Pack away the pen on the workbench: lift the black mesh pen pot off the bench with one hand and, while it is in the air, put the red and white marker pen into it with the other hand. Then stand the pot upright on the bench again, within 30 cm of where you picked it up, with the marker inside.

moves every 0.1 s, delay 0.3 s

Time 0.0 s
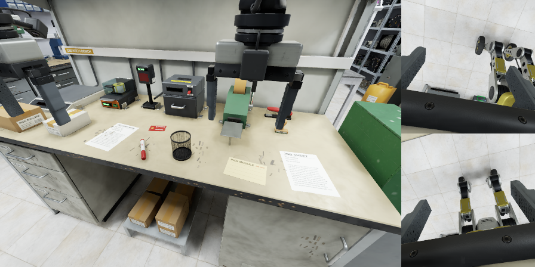C534 R521535318499600500596501471110e577493275 L424535321500600500596500472110e383498264

hold
R500502500 L500502500
R500508500e500508500 L500508500e500508500
R500515500e500516500 L500515500e500515500
R500521500e500520500 L500521500e500521500
R500525500e501522501 L500525500e499523500
R500525500e501523501 L500525500e499523500
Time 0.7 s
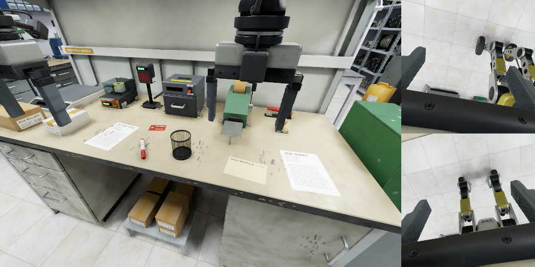C534 R521536318499600500596501471110e578492275 L424535321500600500596500472110e383497265

R500522500e500521500 L500522500e500522500
R500521500e500521500 L500521500e500522500
R500520500e500521500 L500520500e500521500
R500520500e500521500 L500520500e500520500
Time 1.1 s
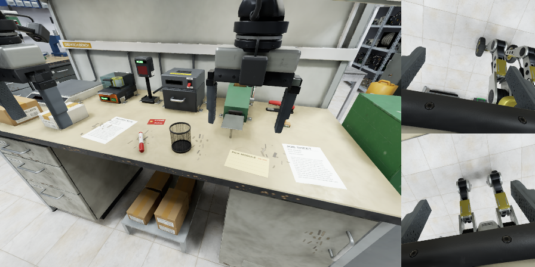C534 R521537318499600500596501471110e578494275 L424537321500600500596500472110e383499265

R500520500e500520500 L500520500e500520500
R500520500e500520500 L500520500e500520500
R500520500e500520500 L500519500e500520500
R500516500e499519499 L500516500e501518500
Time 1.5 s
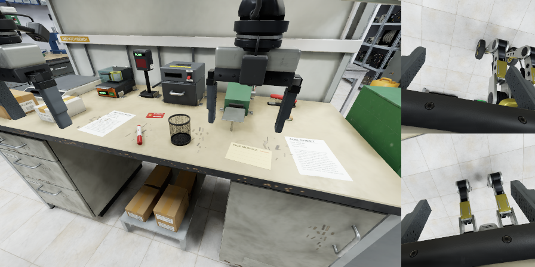C534 R521537318499600500596501471110e578494275 L424536321500600500596500472110e383499265

R500509500e498513499 L500510500e502512499
hold
hold
L500500500
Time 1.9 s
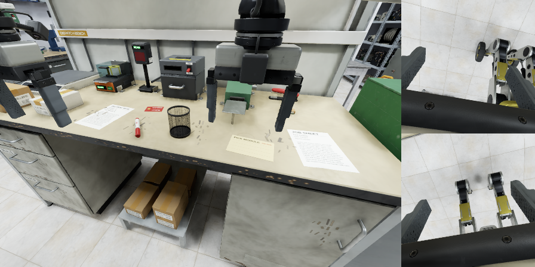C534 R521535318499600500596501471110e578493275 L424535321500600500596500472110e383498264

hold
hold
R498501504503498500500 L501503504501499500460
R495502510506495501500 L503505508502498500460
R492503516510493502500 L504508512503497500464
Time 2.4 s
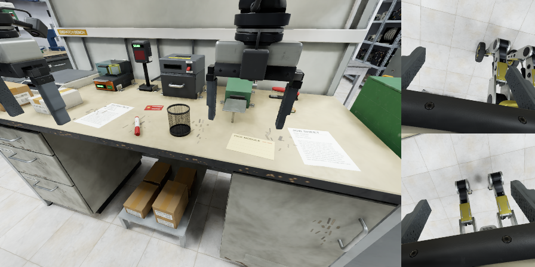C534 R521535318499600500596501471110e577493275 L424535321500600500596500472110e383497264

R490504519514491502500 L505510516504496500500
R489504521515490502500 L507512520505494500500
R488504523516489502500 L508514524505493500500
R487504523516489502500 L509516526506493499500
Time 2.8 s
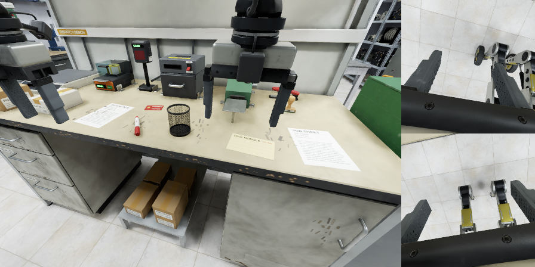C534 R518536323497599511598505479110e577494276 L426537325500600503597501475059e384496266

R487503523516489503500 L509516527507493499500
R487502522516489503500 L509516527507493500500
R488503522516490502500 L509516527507493500500
R488503522516490502500 L509516527507493499500
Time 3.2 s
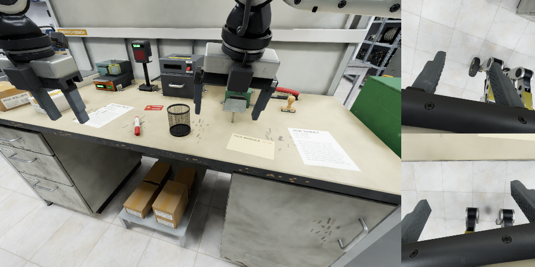C534 R513538333491594533599511497110e578496276 L429544335500599511599502485060e388494272

R487502522516489503500 L508516526506493499500
R487502521515489503500 L509516527506493500500
R487502521515489502500 L509515527507493500500
R487502521516489502500 L508515527507493500500
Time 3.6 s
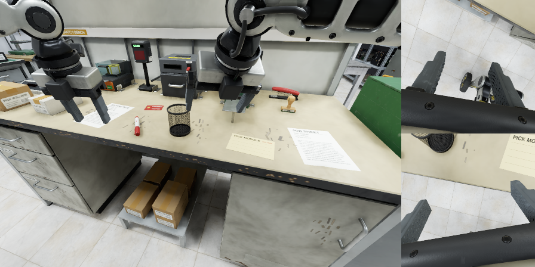C534 R508539341483584551598512514110e579498277 L433550346498598519600503495060e391492277

R487501521516490503500 L508515526507493499500
R487502521516490503500 L509515525506493499500
R486503521516489502500 L508514523506494500500
R484511523515490502500 L506512520505495500500
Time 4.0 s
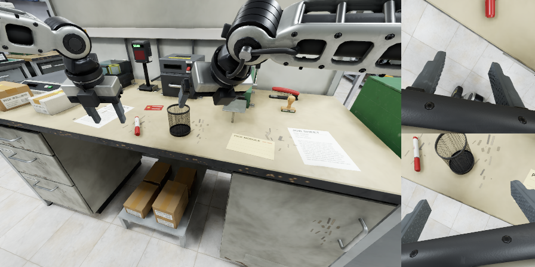C534 R502540352469568566593509535110e581504280 L437558359495596529600503507060e400490286

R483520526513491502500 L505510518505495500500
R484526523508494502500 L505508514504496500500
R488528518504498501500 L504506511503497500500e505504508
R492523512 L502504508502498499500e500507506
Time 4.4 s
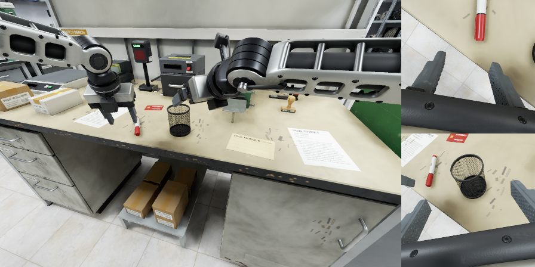C534 R495543362456551574587502550110e579513284 L440563368493593536599501517060e406489293

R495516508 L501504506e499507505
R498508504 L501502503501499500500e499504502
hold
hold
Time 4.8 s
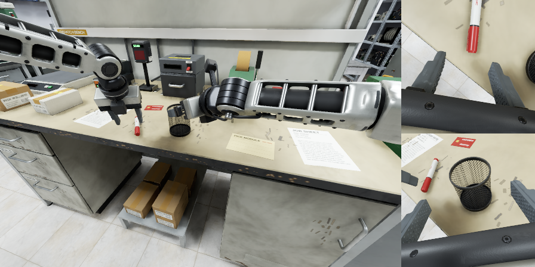C534 R491553369453546575585500553110e575521287 L442566373492592539598500521060e407492296

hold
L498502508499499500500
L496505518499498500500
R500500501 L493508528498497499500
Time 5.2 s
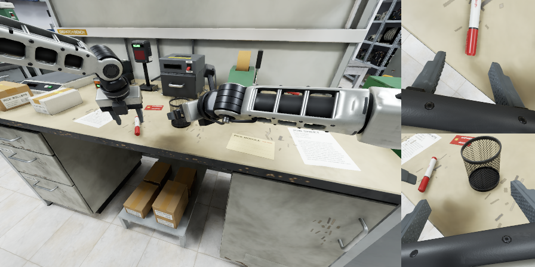C534 R490555370453546576585500553110e574522287 L442566373491591540598500521060e407492296

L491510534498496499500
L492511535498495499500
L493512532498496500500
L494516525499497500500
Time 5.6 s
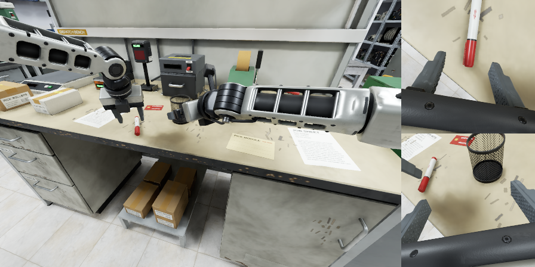C534 R490555370453546576585500553110e574521287 L440569383491592537597500525060e413496303

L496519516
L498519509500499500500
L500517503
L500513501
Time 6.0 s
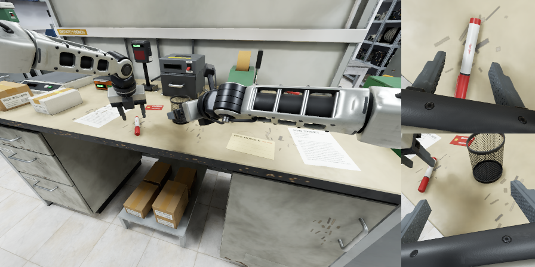C534 R490555370453546576585500553110e574521287 L437575395489594534595500531060e420505311

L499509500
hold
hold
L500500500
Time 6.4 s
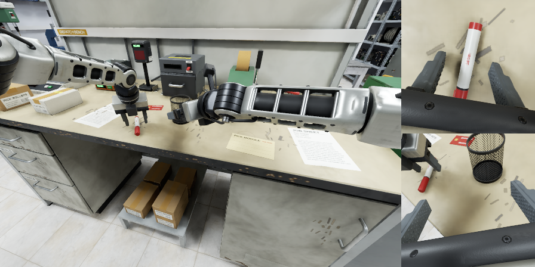C534 R490555370453546576585500553110e574521287 L437582396489594533595500531060e421508313

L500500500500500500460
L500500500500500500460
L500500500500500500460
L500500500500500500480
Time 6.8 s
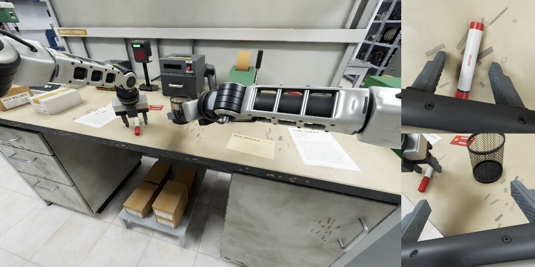C534 R490555370453546576585500553110e574521287 L437582396489594534595500531057e421508313

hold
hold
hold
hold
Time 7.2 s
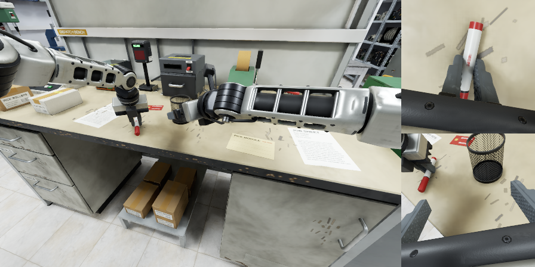C534 R490555370453546576585500553110e574521287 L437582396489594534595500531016e421508313

R500496497502499499460 L500491500
R501490494504498497460 L500480500
R503484490507497496464 L502467499500500499500
R504480488509496495500 L505458497499500498500
R504476486511496493500 L512454494498499496500
R504473484512495492500 L520455490497499493500
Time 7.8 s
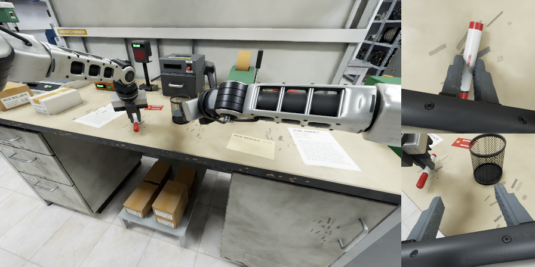C534 R491551367453543577583494555060e577520286 L437574396489594534595500531016e420505312

R504473483512495493500e512482491 L528460485495498490500
R504473484512495493500e512482490 L533464482494498488500
R504473484511495493500e512485490 L537467480493498486500
R504473484511495492500e513486489 L540470479493497485500
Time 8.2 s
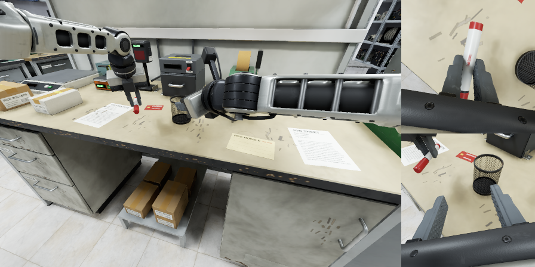C534 R492541362452536580578477558060e581515284 L443557393496595530594493532016e420499309

R504473484512495492500e511485489 L541470479493497485500e501496498
R504474484512495493500e511485488 L541471479493498485500
R503476484511495493500 L539471480493498485500
R503477485510495493500 L538471480493498486500e501500500
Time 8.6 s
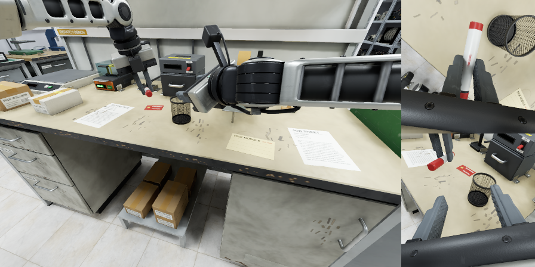C534 R494528353449526582569456557060e587507278 L462541383518596520589476538015e422494307

R503480488509496495500 L533475482494498487500e500502501
R502484491507497496500 L526481486495498490500e501500500
R501489494505498497500 L519486491496499493500e503499500
R501493495503499498500 L512490494498499495500
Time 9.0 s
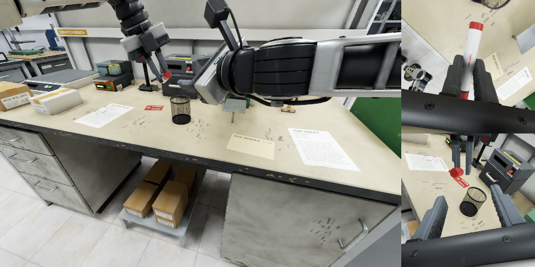C534 R496519348446520582561442554060e590502274 L476530375535593512582463543015e422493307

R500497498 L506496497
R500499500501500500500
L500500500
hold
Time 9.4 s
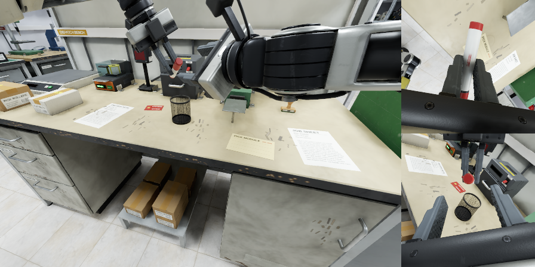C534 R496515345445517582557436552060e592499271 L484525371544589508577457547015e423493306

R499500501
R495501509499499500500
R490503517498499500500
R485504523498499500500
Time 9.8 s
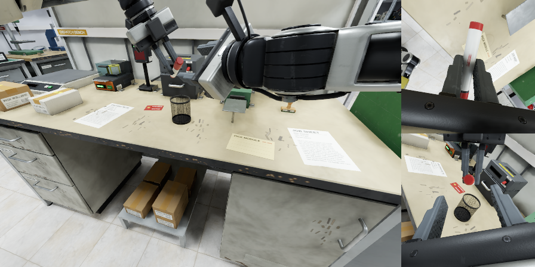C534 R496514345445516582557436551060e592500271 L484525371544589508577457547015e423493306

R483505524
R485505521
R488504517
R491502512
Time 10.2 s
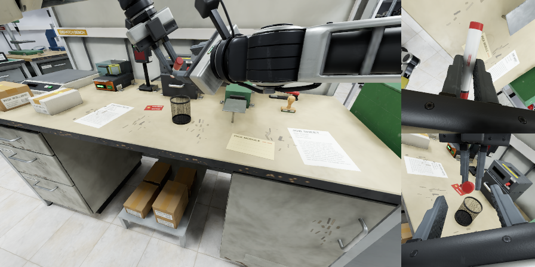C534 R491516353443518581557437553060e587500274 L484525371544589509577457547015e423493306

R494502508
R498501504
hold
hold
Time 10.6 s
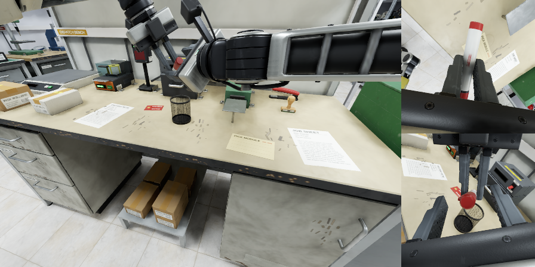C534 R486517360443518580556437554060e580501279 L484525371544589509577457547015e423493306

R500500500499500500460
R500500500499500500460
R499500500500500500460
R500500500500500500480
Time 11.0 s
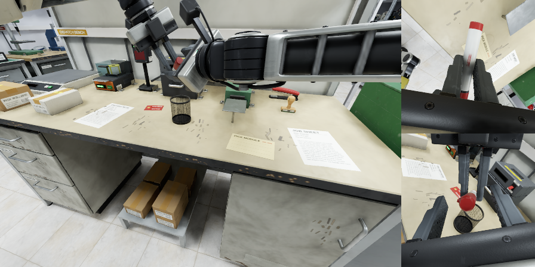C534 R486518360443518580557438554045e579501279 L484525371544589508577457547015e423493306

hold
hold
hold
hold
L500500500500500500540
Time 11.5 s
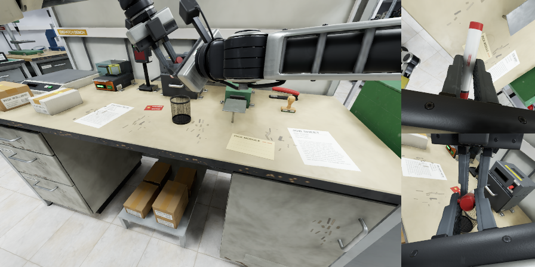C534 R486517360444518581556437554018e579501279 L484525371544589508577458547016e423493306

L500500500500500500540
L500500500500500499533
hold
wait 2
L498495500
